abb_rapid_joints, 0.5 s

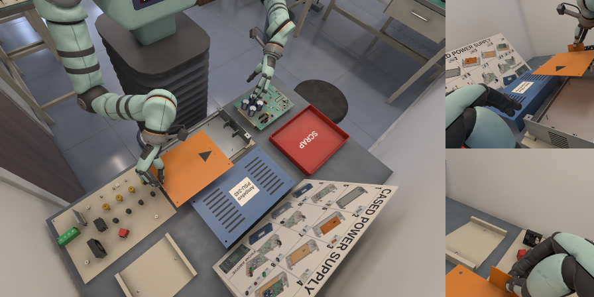R joints 14 15 -13 115 19 -131 153, 456 -303 127, 51 0 -86, 1 -100 0, 0, tips 13 36 103, 18 43 104, 3 43 105. L joints 15 51 -27 122 82 -56 31, 381 124 153, -12 -49 -86, -83 53 -19, 80, tips 13 7 104, 18 -84 106, 3 -86 105. Torso joints 323. Base. Camera 699 -352 731, -31 37 -88, 65 75 8
T_ROB_R: MoveAbsJ [13.5,14.6,-12.6,115.1,19.3,-131.0,152.9], vmax, fine, tool0;
T_ROB_R: g_MoveTo 0.0;
T_ROB_R: Set_thumb [13.2,35.9,103.4];
T_ROB_R: Set_index [17.6,43.0,104.3];
T_ROB_R: Set_middle [3.4,42.9,105.1];
T_ROB_L: MoveAbsJ [15.2,50.5,-26.8,122.2,81.7,-55.8,31.3], vmax, fine, tool0;
T_ROB_L: g_MoveTo 79.5;
T_ROB_L: Set_thumb [12.6,7.0,104.3];
T_ROB_L: Set_index [17.8,-84.4,105.8];
T_ROB_L: Set_middle [3.5,-85.7,105.5];
Set_torso [322.7];
Set_base [0.0,0.0,0.0];

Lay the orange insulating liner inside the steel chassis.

T_ROB_R: MoveAbsJ [6.4,4.5,-24.1,118.8,8.1,-135.7,159.3], vmax, fine, tool0;
T_ROB_R: Set_thumb [18.2,70.0,80.4];
T_ROB_R: Set_index [15.6,20.5,90.5];
T_ROB_R: Set_middle [4.5,29.3,97.1];
T_ROB_L: MoveAbsJ [15.3,50.5,-26.9,122.1,81.7,-55.8,31.3], vmax, fine, tool0;
T_ROB_L: g_MoveTo 79.6;
T_ROB_L: Set_thumb [12.8,6.6,104.8];
T_ROB_L: Set_index [17.8,-85.6,105.8];
Set_base [0.0,-0.1,0.0];
